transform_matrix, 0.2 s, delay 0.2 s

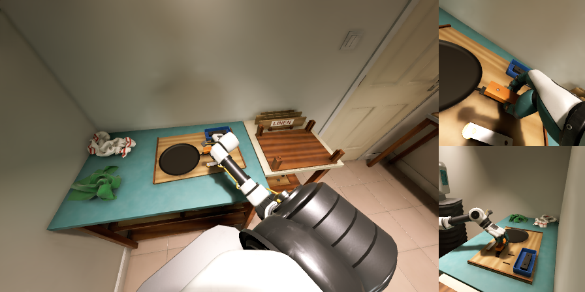R 512 -379 864, 19 7 -98, 88 -45 14, 27, tips 15 26 124, 23 68 125, 6 68 125, -10 43 56, -22 42 51. Base. Head -38 47. Camera 60 -54 1493, 53 -42 -74, -62 -79 1
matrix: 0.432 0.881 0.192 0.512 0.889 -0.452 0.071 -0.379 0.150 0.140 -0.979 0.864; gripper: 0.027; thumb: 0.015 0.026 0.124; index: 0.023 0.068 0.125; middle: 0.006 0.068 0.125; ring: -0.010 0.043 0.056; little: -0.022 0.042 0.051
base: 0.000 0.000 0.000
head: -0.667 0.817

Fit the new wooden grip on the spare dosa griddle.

matrix: 0.432 0.881 0.193 0.512 0.889 -0.452 0.070 -0.378 0.149 0.141 -0.979 0.851; gripper: 0.013; thumb: 0.015 0.028 0.124; index: 0.023 0.067 0.125; middle: 0.006 0.068 0.124; ring: -0.011 0.043 0.056
head: -0.665 0.816
